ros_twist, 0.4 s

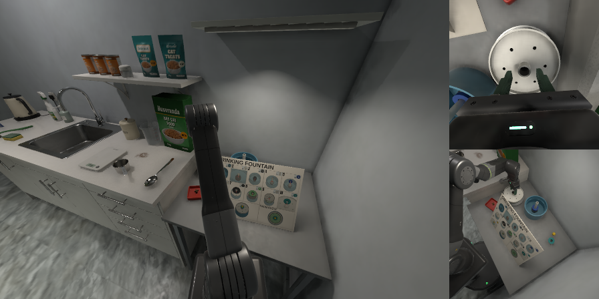R 678 133 97, 0 0 -100, 27 96 0, 50. Base. Camera -79 5 720, 82 4 -57, 5 -100 0

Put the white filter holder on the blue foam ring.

twist: {linear: {x: 0.001, y: 0.001, z: -0.060}, angular: {x: 0.00, y: 0.00, z: 0.00}}
gripper: {position: 0.050}
cmd_vel: {linear: {x: 0.000, y: 0.000}, angular: {z: 0.000}}
